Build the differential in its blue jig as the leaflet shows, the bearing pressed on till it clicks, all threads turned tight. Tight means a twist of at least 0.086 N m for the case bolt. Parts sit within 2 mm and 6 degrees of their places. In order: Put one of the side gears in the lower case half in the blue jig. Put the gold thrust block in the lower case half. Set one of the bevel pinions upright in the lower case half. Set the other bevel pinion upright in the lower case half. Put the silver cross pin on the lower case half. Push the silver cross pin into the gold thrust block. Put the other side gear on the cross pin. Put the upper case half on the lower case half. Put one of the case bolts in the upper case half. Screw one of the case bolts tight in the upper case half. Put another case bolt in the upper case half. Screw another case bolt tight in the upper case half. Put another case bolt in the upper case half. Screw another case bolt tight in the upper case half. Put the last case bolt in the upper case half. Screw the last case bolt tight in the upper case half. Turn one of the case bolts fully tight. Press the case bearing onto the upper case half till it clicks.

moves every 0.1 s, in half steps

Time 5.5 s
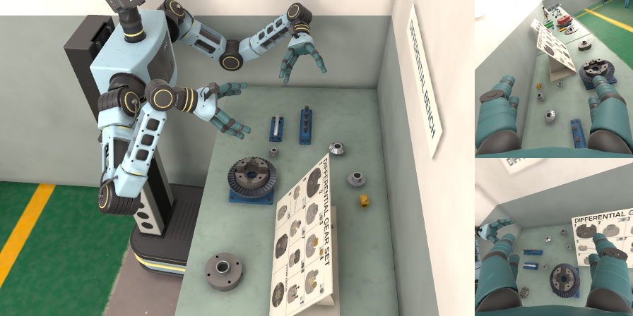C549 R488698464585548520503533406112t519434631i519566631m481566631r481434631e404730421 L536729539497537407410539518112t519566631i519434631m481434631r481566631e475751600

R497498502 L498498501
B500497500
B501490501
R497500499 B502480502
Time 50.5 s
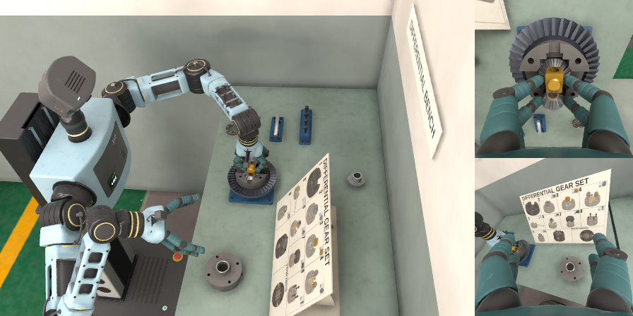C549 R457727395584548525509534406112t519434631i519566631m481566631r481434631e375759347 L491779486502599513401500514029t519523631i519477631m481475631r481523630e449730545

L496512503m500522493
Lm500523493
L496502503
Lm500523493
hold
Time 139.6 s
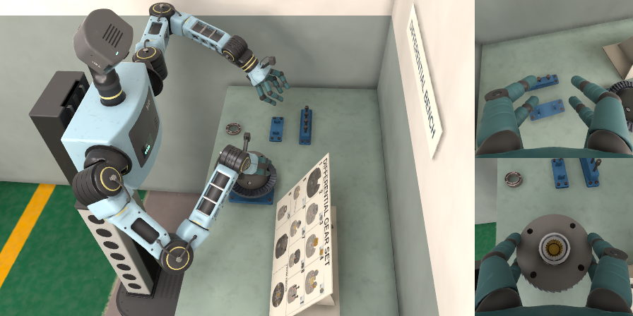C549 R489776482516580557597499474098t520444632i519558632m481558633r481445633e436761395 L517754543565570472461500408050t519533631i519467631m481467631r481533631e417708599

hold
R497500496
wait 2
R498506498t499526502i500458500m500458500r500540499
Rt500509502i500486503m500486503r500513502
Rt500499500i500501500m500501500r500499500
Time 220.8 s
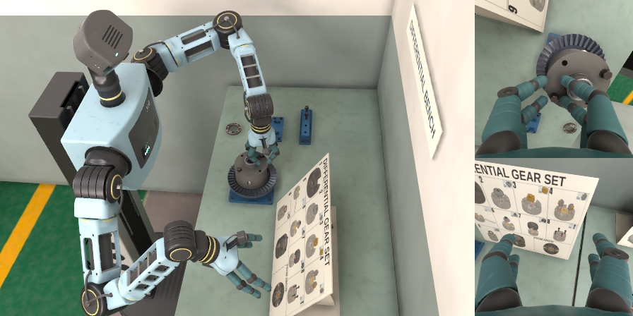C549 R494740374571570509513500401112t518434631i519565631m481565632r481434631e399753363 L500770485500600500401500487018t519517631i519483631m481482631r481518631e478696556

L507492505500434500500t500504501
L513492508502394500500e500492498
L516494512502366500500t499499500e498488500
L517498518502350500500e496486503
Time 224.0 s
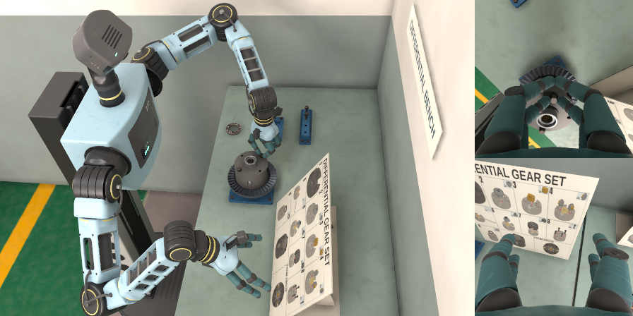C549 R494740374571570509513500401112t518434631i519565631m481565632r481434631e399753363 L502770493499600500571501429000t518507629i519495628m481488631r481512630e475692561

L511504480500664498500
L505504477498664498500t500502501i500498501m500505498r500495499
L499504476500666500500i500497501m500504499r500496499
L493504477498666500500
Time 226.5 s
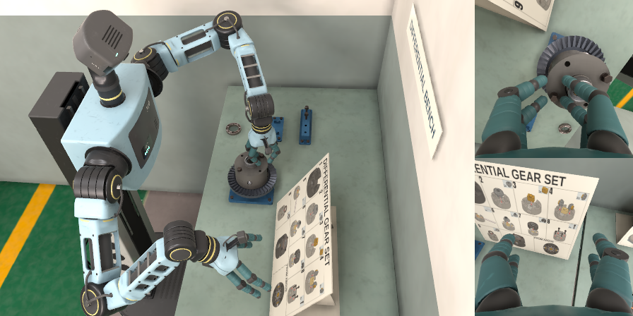C549 R493740374571570509513500401112t518434631i519565631m481565632r481434631e399754363 L500770485499600500403499475021t519520632i519483631m481482631r481518631e478695556

L516494514500366498500t500499499e498486498
L517496518500350498500t500497499
L515498522500342500500
L509500525500340500500t500498500
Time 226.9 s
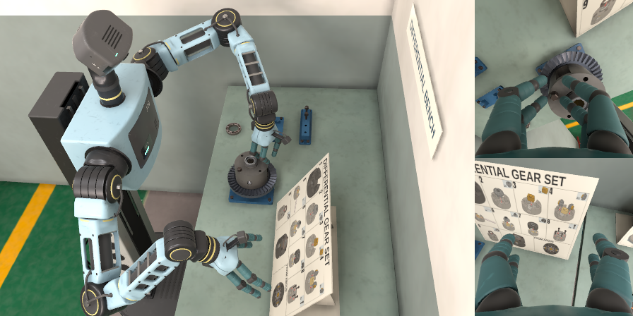C549 R494740374571570509513500401112t518434631i519565631m481565632r481434631e399753363 L503769487499600500448500415020t519519631i519483631m481482631r481517631e477694557

L503498526502340500500e492488513
L497498527502338500500e490486515
L491498525502338500500e490486515
L487500524502338500500e490488515
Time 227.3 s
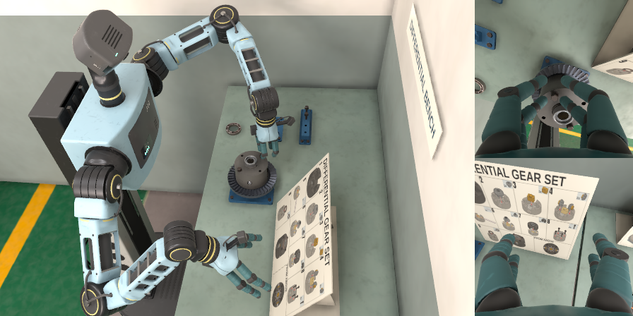C549 R494740374571570509513500401112t518434631i519565631m481565632r481434631e399753363 L503769491499600500532500405019t519518631i519483631m481482631r481518631e475692559

L483500520502338500500e490488513
L478500517502338500500e490486513
L476498513502338500500e491486509
L475498507500338500500e493486505
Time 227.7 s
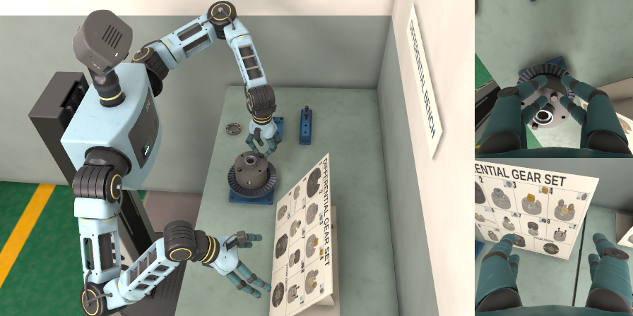C549 R494740374571570509513500401112t518434631i519565631m481565632r481434631e399753363 L501769494500600500594500465019t519518631i519483631m481482631r481518631e474690562

L474500501500338500500e496486499
L473500496500338500500e497484494
L475500491500342500500t500494500i500506500m500505500r500496500
L478504489500356500500
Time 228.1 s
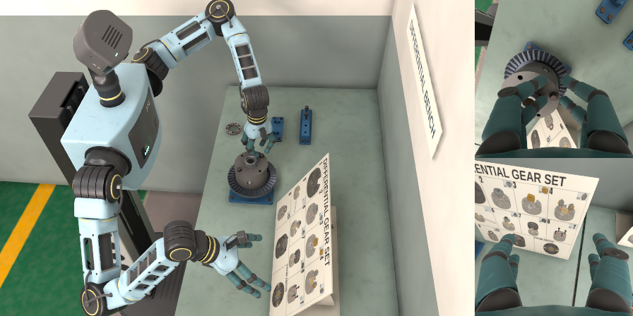C549 R494740374571570509513500401112t518434631i519565631m481565632r481434631e399753363 L497769494500600500587500550017t519517631i519483631m481483631r481517631e473687562

L482508488500376500500t500494500i500506500m500505500r500496500
L489510491500414502500t500496500i500504500m500505500r500496500
L496510497500458502500t500498499i500502499m500502499r500499500
L501508504500514500500t500496498i500507497m500506498r500494498
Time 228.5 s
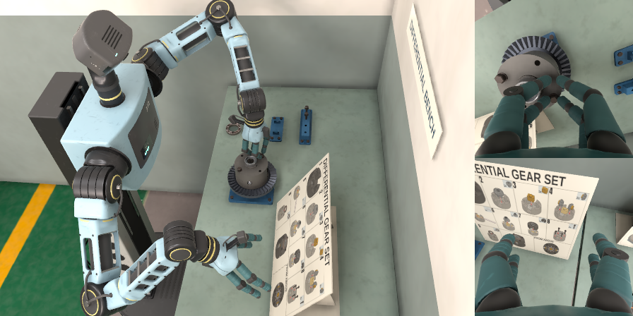C549 R493740374571570509513500401112t518434631i519565631m481565632r481434631e399753363 L495770492500600500549500587005t519510631i519489631m481487631r481514631e474686560

L506506511500562500500t500499500i500501500m500503500r500496500
L510504515500604500500m500504500r500495500e499510508
L516502516500634500500t500501501m500505500r500495500e499510508
L520502513500652500500t500501500r500495499
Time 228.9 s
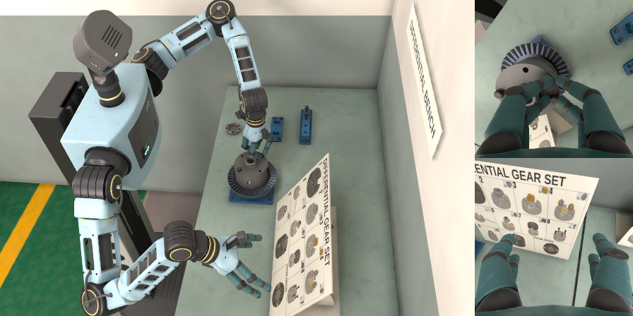C549 R494740374571570509513500401112t518434631i519565631m481565632r481434631e399753363 L496771493500600500581500559003t519509631i519491631m481487632r481513632e473688561

L522502511500660500500m500505499r500495499
L523502505500662500500m500506499r500494499
L524502501500662500500m500506498r500493498
L523502493500664500500m500507498e510512487
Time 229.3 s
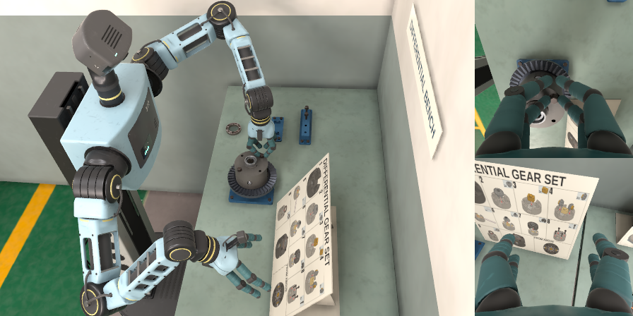C549 R493740374571570509513500401112t518434631i519565631m481565632r481434631e399753363 L500771494499600500597501477003t519510631i519490631m481487632r481515633e474691562

L518502487500664500500r500490496e512510482
L513502480500664498500m500508497r500487495e512510482
L504502473498666500500r500485494e513510478
L492502467498666500500r500484494
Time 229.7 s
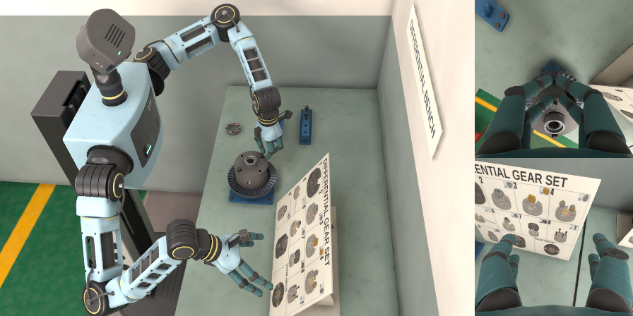C549 R495740375570571509513500401112t518434631i519565631m481565632r481434631e399753363 L506771493500600500545500411004t519510631i519490631m481493630r481516633e476692559

L477500465500668502500m500499500r500484494
L463498467500668502500m500496501r500485494
L458498471500670502500r500493497
L467500482500668502500r500494497e508512487
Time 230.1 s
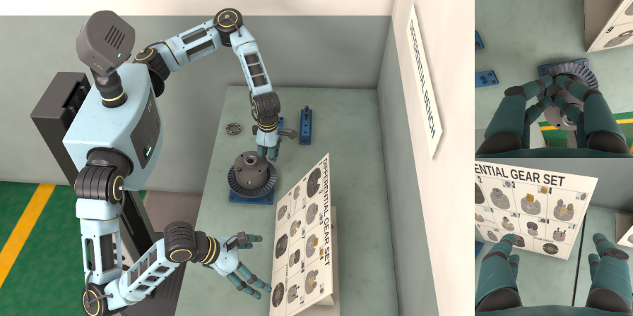C549 R493740373571570509513500401112t518434631i519565631m481565632r481434631e398754363 L505771486501600500459500409004t519510631i519490631m481488632r481508630e477694556

L469502492501664504500e507510489
L475504497500648502500r500495498e503506496
L480504501500626502500t500506500i500493500m500500498r500501499
L484500504500586502500t500507500i500492500m500498498r500504499
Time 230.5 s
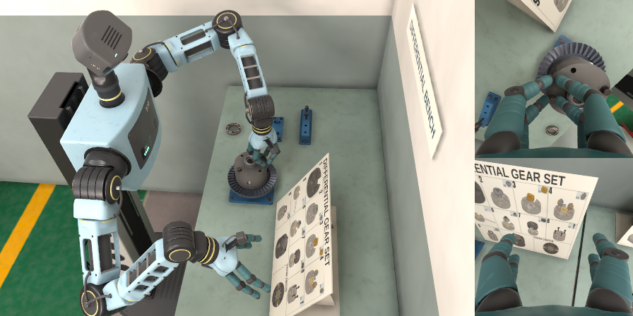C549 R493740373571570509513500401112t518434631i519565631m481565632r481434631e398753363 L500771484500600500405500467005t519511631i519489631m481485632r481509630e478695555

L491498507500550500500m500497498r500505499
L497496506r500504499
L498496502500508500500t500503501r500503500
Lm500499501r500503501
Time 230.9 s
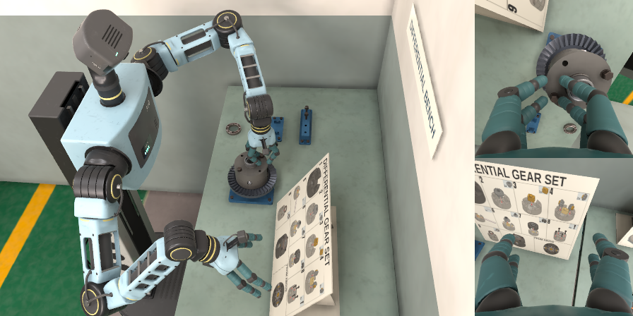C549 R494740374571570509513500401112t518434631i519565631m481565632r481434631e399753363 L500770485500600500401500488016t519515630i519483631m481483630r481515629e478695556

L496498503t500504501m500500501
hold
Lr500501501
L496498503500496500500t499504501
L501496504500472500500
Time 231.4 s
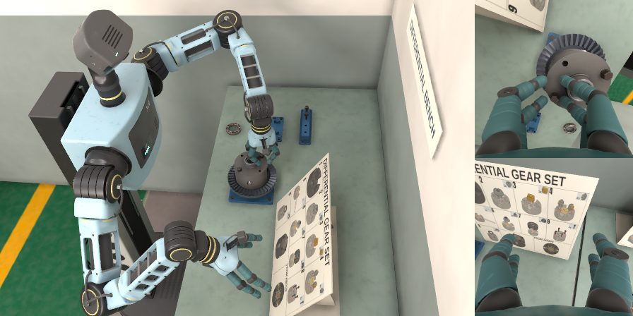C549 R494740374571570509513500401112t518434631i519565631m481565632r481434631e399753363 L500770485500600500401500487018t519517631i519482631m481482631r481517631e478695555

L507492505500440500500t499504501
L511492509500406500500
L515494510500380500500t501500500e498490500
L516496514500364498500t501498500e496488503
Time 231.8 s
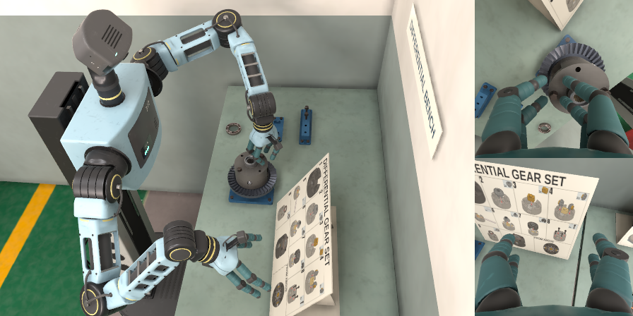C549 R493740374571570509513500401112t518434631i519565631m481565632r481434631e399753363 L502769486499600500420499441021t518520632i519482631m481482631r481517631e478694556

L515498518500358498500t500498499e495490507
L509500523502356500500e493490511
L505498524500354500500e493492511
L501500524500354500500e492490513
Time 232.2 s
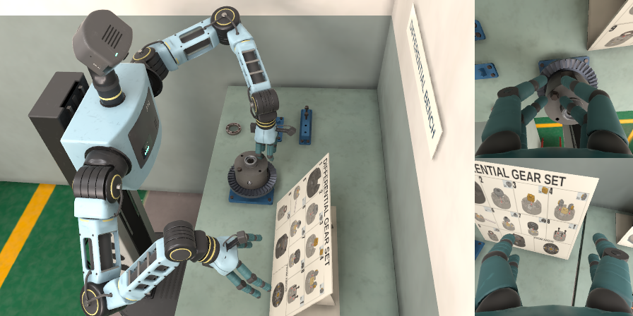C549 R494740374571570509513500401112t518434631i519565631m481565632r481434631e399753363 L504769489499600500486500401019t518518631i519482631m481482631r481517631e477692557

L497500525502354500500
L493500523502354500500
L489498522502354500500
L482498519502354500500
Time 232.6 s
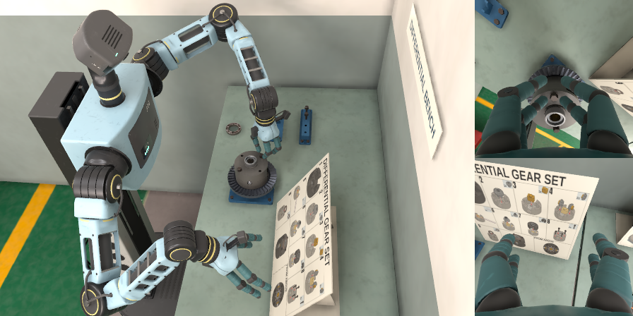C549 R494740374571570509513500401112t518434631i519565631m481565632r481434631e399753363 L503769492500600500561500420019t518518631i519482631m481482631r481517631e475691560

L480498517500354500500e489484512
L478500513500354500500
L477500509500354500500
L476500503502354500500
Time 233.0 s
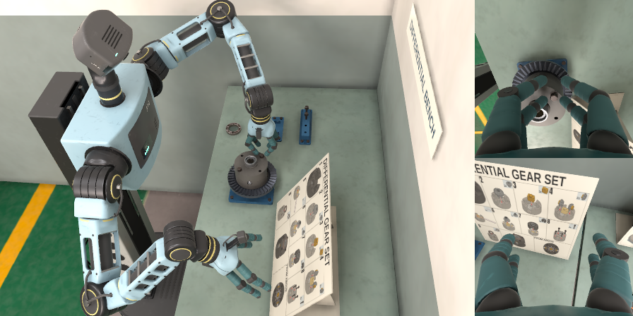C549 R494740374571570509513500401112t518434631i519565631m481565632r481434631e399753363 L500769494500600500599500488019t518518631i519482631m481482631r481517631e473689562

L476500499502356500500t500496500i500506500m500505500r500495500
L477504497500370500500e501488490
L481508494500388500500t500496500m500505500r500495500e501486492
L487510496500424500500t500496500i500504500m500505500r500496500
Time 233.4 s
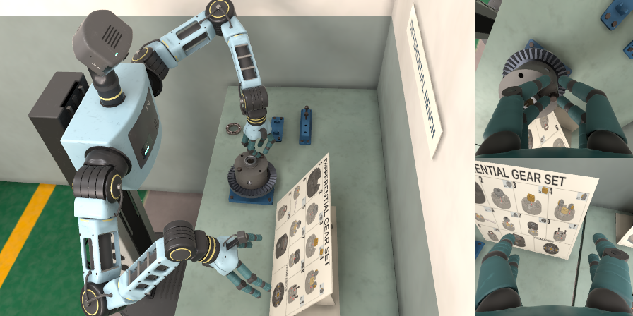C549 R494740374571570509513500401112t518434631i519565631m481565632r481434631e399753363 L497770494500600500584500554010t518514631i519488631m481487631r481513631e473687561

L492510499500462502500t500498501i500501500m500501500r500499500
L501506504500512502500t500498499i500506498m500505498r500495498
L507506507500554500500t500497498i500509496m500509496r500491496
L513504508500594500500t500496498i500509496m500510496r500490496
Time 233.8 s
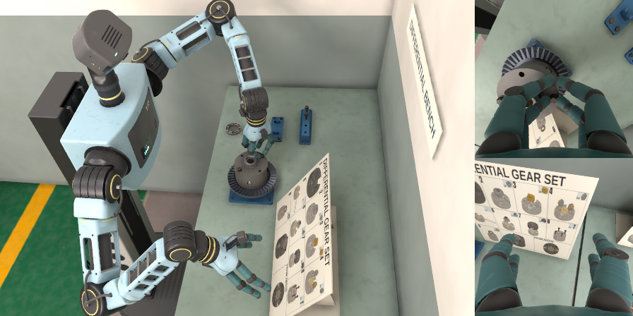C549 R493740374571570509513500401112t518434631i519565631m481565632r481434631e399753363 L497771494500600500587500549000t518510630i519494629m481488631r481512631e473687561

L517502508500620500500t500496498i500508496m500512495r500489495
L521502505500638500500i500506497m500513495r500488495
L520502501500644500500t500499499i500502499m500509496r500491496e506514497
L520502497500646500500t500502501i500497501m500504498r500496499e507510493
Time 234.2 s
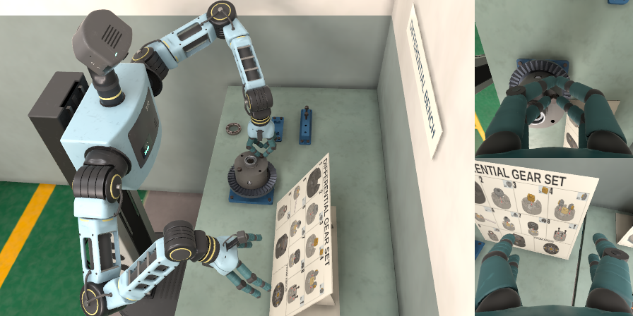C549 R494740374571570509513500401112t518434631i519565631m481565632r481434631e399753363 L500771494500600500598500480000t518510629i519496628m481488631r481512631e474690561

L519502493500648500500e509510489
L517500488500648500500e510512487
L514500486498648500500t500498499i500503499m500510497r500490496e510516487
L510500483498648500500t500494497i500509496m500515494r500485493e510512485
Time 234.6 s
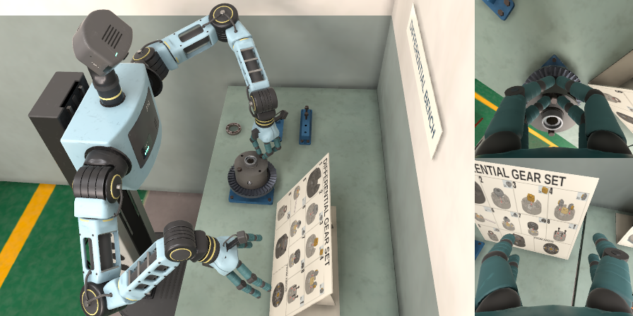C549 R494740374571570509513500401112t518434631i519565631m481565632r481434631e399753363 L503771492499600500554501416000t518510629i519495629m481487631r481513631e475691559

L506500481498646500500e510512485
L501500480500634500500e510510485
L498500482500614500500t500499500i500502499m500510496r500489496e508508487
L492498489500578500500t500501500i500498500m500506497r500492497
